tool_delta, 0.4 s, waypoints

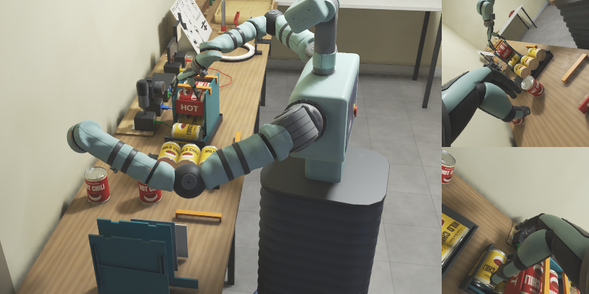R -136 905 1806, 0 100 0, -95 0 31, 81, tips 13 -10 103, 18 89 104, 3 90 105. L -302 880 1311, 4 99 12, -31 13 -94, 26, tips 13 -20 105, 18 -59 105, 4 -58 105. Base. Camera 1177, 0 53 85, 100 1 0

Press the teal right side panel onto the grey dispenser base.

R501499500500500500500 L501501500500500500501t500500500i500500501m500500500 B451591564
